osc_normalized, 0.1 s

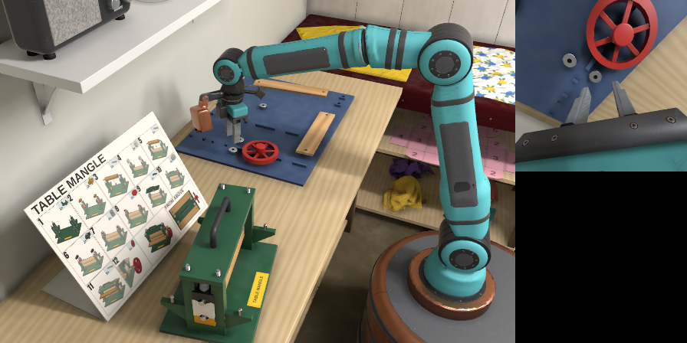R 780 17 84, 0 1 -100, -73 68 0, 37. Base. Camera 299 1205 934, 25 -75 -61, -94 -33 1

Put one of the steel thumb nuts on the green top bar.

[0.001, -0.007, -0.016, 0.006, -0.002, 0.012, 0.33, 0.000, 0.000, 0.000]
